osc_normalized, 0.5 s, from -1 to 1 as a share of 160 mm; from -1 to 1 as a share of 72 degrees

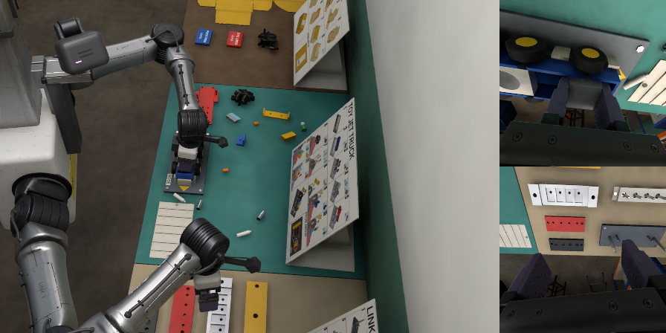R 391 -429 1075, 0 0 -100, 0 -100 0, 94. L 391 92 865, -12 3 -99, -22 -98 0, 35. Base. Camera 334 -1005 2194, 14 62 -78, 99 -16 5

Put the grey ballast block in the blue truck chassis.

[0.000, 0.000, 0.000, 0.000, 0.000, 0.000, -1.00, 0.000, 0.001, -0.071, 0.000, 0.000, 0.000, 0.49, 0.000, 0.000, 0.000]
